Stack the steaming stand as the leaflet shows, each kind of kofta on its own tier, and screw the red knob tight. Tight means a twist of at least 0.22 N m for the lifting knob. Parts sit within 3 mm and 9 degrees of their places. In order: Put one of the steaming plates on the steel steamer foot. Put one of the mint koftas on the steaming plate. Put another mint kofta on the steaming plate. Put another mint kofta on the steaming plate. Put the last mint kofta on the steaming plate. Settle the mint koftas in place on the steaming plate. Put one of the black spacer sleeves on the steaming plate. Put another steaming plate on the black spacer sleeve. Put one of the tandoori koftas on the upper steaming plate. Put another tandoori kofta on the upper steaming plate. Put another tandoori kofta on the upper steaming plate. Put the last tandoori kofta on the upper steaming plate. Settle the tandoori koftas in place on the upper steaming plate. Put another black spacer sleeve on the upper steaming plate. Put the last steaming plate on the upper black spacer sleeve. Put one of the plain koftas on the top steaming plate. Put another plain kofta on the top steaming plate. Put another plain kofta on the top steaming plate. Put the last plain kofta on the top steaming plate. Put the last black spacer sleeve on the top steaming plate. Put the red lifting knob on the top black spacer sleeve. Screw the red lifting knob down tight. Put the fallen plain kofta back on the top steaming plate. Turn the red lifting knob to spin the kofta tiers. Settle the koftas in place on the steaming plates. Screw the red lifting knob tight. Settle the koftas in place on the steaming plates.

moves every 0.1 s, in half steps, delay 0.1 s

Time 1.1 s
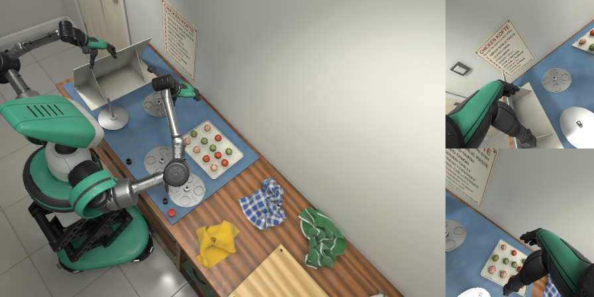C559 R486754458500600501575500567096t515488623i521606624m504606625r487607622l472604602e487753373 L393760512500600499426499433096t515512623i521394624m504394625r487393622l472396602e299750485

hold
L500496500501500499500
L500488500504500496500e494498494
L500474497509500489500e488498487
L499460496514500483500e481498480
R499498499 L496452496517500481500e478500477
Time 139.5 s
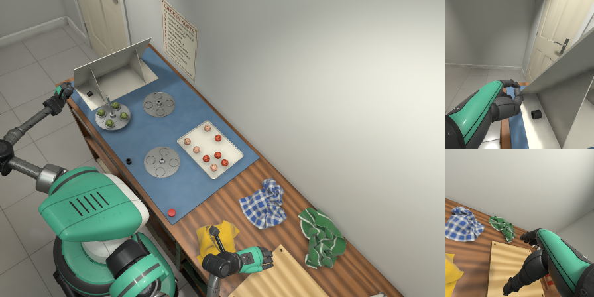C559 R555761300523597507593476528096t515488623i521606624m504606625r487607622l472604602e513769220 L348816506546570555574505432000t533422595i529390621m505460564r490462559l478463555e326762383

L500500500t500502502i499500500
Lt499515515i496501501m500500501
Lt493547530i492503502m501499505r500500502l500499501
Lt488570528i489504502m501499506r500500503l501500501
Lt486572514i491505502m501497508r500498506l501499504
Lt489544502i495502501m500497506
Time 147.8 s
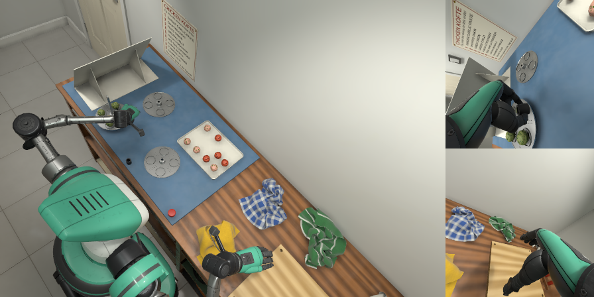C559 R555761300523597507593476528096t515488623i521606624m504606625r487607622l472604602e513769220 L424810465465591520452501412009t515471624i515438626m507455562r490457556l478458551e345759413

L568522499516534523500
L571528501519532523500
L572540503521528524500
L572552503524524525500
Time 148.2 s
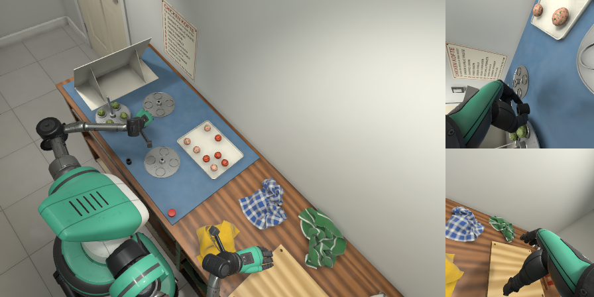C559 R555761300523597507593476528096t515488623i521606624m504606625r487607622l472604602e513769220 L438815466457582539433500426009t516471624i515438626m507455562r490457556l478458551e355779423

L559556501521518519500
L537552501514512512500
L516536502508506506500
L504518502
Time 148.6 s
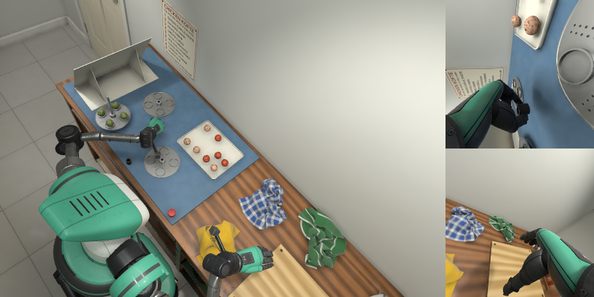C559 R556762301523597507593476528096t515488623i521606624m504606625r487607622l472604602e513769220 L448825467453571552425500434009t516471624i515438626m507455562r490457556l478458551e367795426

hold
hold
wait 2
L499512499
L499522499
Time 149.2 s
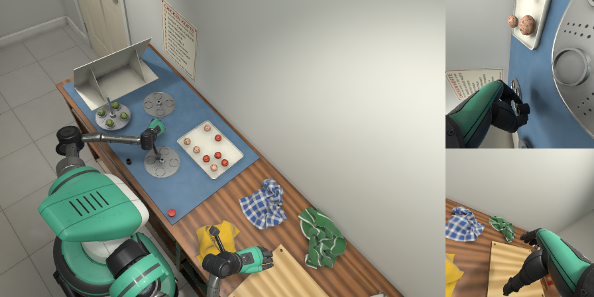C559 R555761300523597507593476528096t515488623i521606624m504606625r487607622l472604602e513769220 L448826467453570554425500434009t516471624i515438626m507455562r490457556l478458551e368796426

L500528500
L501524501
L500516500
Lt501489497i502512496
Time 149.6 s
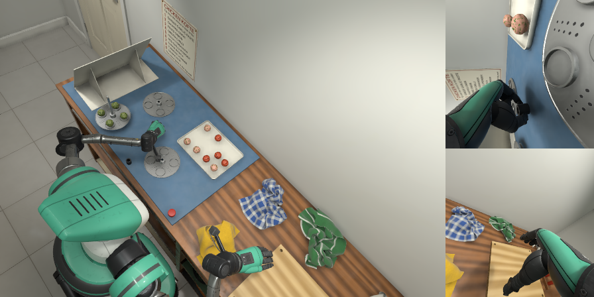C559 R555761300523597507593476528096t515488623i521606624m504606625r487607622l472604602e513769220 L448831467453570554425500434009t516471624i515438626m507455562r490457556l478458551e368797425

Lt500496499i500504499
L500500500t500501500i500499500
Lt500501500i500499500
Lt500502500i500498500
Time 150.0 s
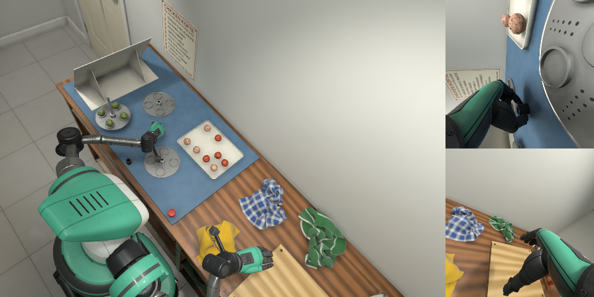C559 R555761300523597507593476528096t515488623i521606624m504606625r487607622l472604602e513769220 L448832467453570554425500434011t515472624i515437626m507455562r490457556l478458551e367798425

Lt500502500i500498500
Lt500506500i500493500m500500502r500501501l500501501
Lt500510500i500489500r500503503
Lt500507500m500502507r500502506l501502505
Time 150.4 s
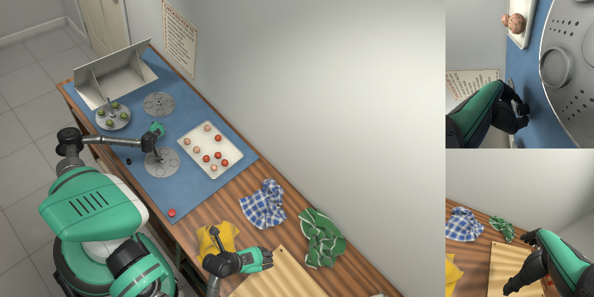C559 R555761300523597507593476528096t515488623i521606624m504606625r487607622l472604602e513769220 L448832467453570554425500434018t515476624i515432626m507455563r490458556l478459551e368798425

Lm500502508l501501504
Lm500501508
Lr500500502l500500502
Lm500499503r500500502
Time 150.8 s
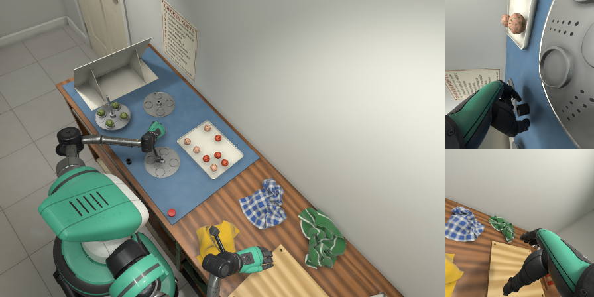C559 R555761300523597507593476528096t515488623i521606624m504606625r487607622l472604602e513769220 L448832467453570554425500434026t515482624i515424626m507457572r490460562l479460555e368798425

L499498501494498494500r500500502l500500502
L497496503486496488500r500500502e490482501
L496492504478494480500r500500502l500500502
L497492506472494474500r500500502
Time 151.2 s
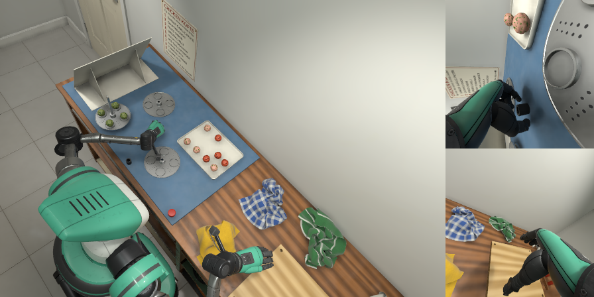C559 R555761300523597507593476528096t515488623i521606624m504606625r487607622l472604602e513769220 L448832467456576548426500433027t515482624i515424626m507456574r490460564l478460558e367796425

L496494504468494470500
L496494504467494468500l501500501
L494494506467492468500
L496494507468492467500
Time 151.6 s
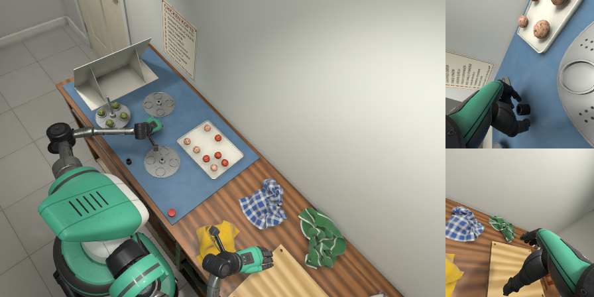C559 R555762300523597507593476528096t515488623i521606624m504606625r487607622l472604602e512769220 L448831467471592528429500429027t515482624i515424626m507456574r490460566l479461559e361789424

L494496506468492467500
L494496506468494467500
L494498506470494465500
L494498506470492465500
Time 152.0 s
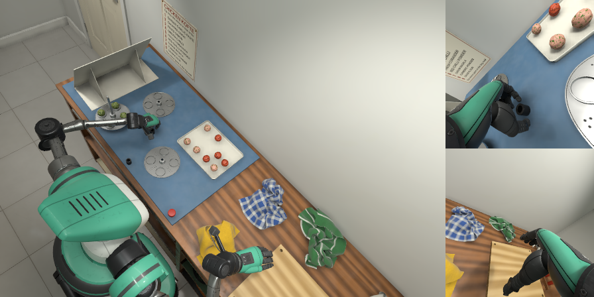C559 R555761300523597507593476528096t515488623i521606624m504606625r487607622l472604602e512769220 L448831468492600506433499425027t515482624i515424626m507456574r490460566l479461559e354778422

L493500504470492465500
L493500504471492464500
L493502507471492464500
L494502506474494467500
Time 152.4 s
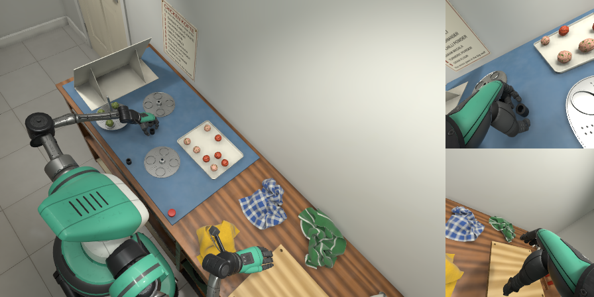C559 R555761300523597507593476528096t515488623i521606624m504606625r487607622l472604602e512769220 L447831468517598486438500422027t515482624i515424626m507456574r490460566l479461559e350766419

L496502504481496474500
L496500504488496481500
L497500500493498490500
hold
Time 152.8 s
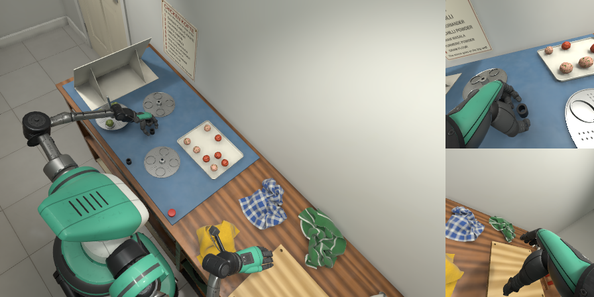C559 R555761300523597507593476528096t515488623i521606624m504606625r487607622l472604602e512769220 L447831468533591476440500420027t515482624i515424626m507456574r490460566l479461559e348762417

hold
L500500500
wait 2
Lt500495500i500507499
hold
Li500506500
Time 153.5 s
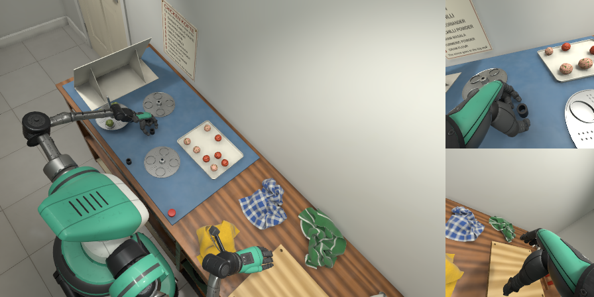C559 R555761300523597507593476528096t515488623i521606624m504606625r487607622l472604602e512769220 L447831468534591475440500420025t515481624i515426626m507456574r490460566l479461559e348762417

Lt500496500i500504500
Li500504500
L500500500t500497500i500505500
Lt500496500i500505500
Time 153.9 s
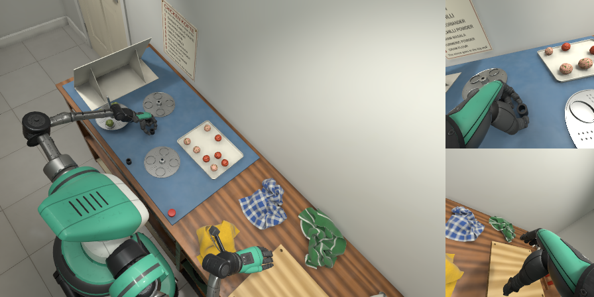C559 R555761300523597507593476528096t515488623i521606624m504606625r487607622l472604602e512769220 L447831468534591475440500420016t515476624i515433625m507456574r490460566l479461559e348762417

Lt500496500i500504500
Lt499496500i500505500
Lt500498499i500503499
Lt500493498i501509497m500500498r500500498l500500499
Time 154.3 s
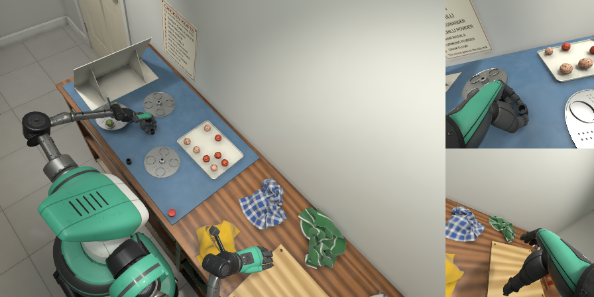C559 R555761300523597507593476528096t515488623i521606624m504606625r487607622l472604602e512769220 L447831468534591475440500420011t515473624i515437626m507456574r490460566l479461559e348762417

Lt501486496i502514495m500500497r500500497l500500497
Lt501484496i502514495
Lm500500497r500500497
Lm500500497r500500497l501499498
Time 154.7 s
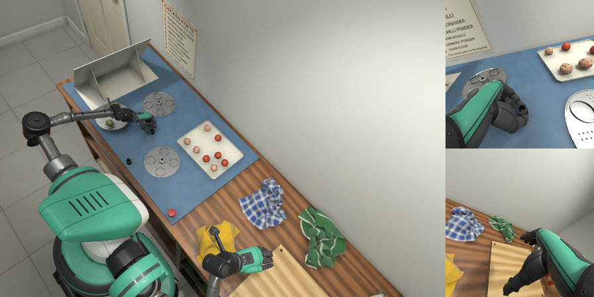C559 R555761300523597507593476528096t515488623i521606624m504606625r487607622l472604602e512769220 L447831468534591475440500420010t515472624i515439625m507456572r490460564l479460557e348762417

Li502514496m500500497l501499498
Lm500500497r500500497l501499498
L500496500m500500497l500500498
L497480500m500500497r500499497l500500498
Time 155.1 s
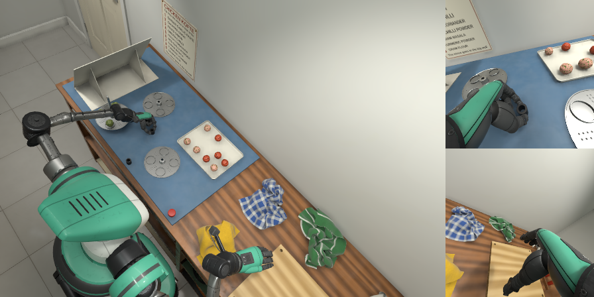C559 R555761300523597507593476528096t515488623i521606624m504606625r487607622l472604602e512769220 L447831468534591475440500420009t515472624i515439625m507456568r490460561l479460555e348762417

L491456503
L474430508m500500497r500499498l500499498
L453412515500502500500
L426408524500504500500
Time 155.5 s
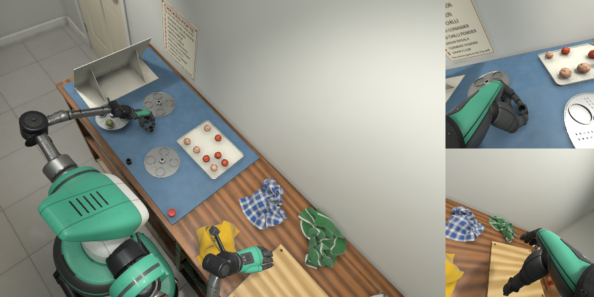C559 R555761301523597507593476528096t515488623i521606624m504606625r487607622l472604602e512769220 L445824469534591475440500420009t515472624i515439625m507456565r490459558l479459552e347758415

L409412532t502485496m500499499r499499499
L400412535
L400410535497498500500
L406404532497496500500r500498499
